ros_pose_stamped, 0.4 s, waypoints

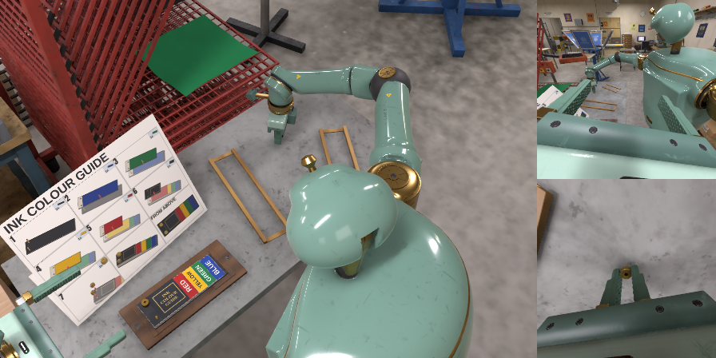R 447 -528 19, 1 1 -100, 26 -97 0, 17. L 388 228 439, -35 -93 -7, -90 36 -23, 110. Base. Camera 8 410 1201, 27 -53 -80, -89 -45 0
right_pose: {position: {x: 0.4473, y: -0.5280, z: 0.0192}, orientation: {x: -0.992, y: -0.129, z: -0.004, w: 0.002}}
right_gripper: {position: 0.0170}
left_pose: {position: {x: 0.3876, y: 0.2279, z: 0.4386}, orientation: {x: 0.343, y: -0.646, z: 0.451, w: 0.512}}
left_gripper: {position: 0.1100}
base: {forward: 0.0000, left: 0.0000, turn_left: 0.000}

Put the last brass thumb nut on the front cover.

right_pose: {position: {x: 0.4474, y: -0.5071, z: 0.0674}, orientation: {x: -0.968, y: -0.249, z: -0.006, w: 0.003}}
right_gripper: {position: 0.0001}
left_pose: {position: {x: 0.3871, y: 0.2287, z: 0.4393}, orientation: {x: 0.343, y: -0.646, z: 0.451, w: 0.512}}
base: {forward: 0.0003, left: 0.0001, turn_left: 0.000}
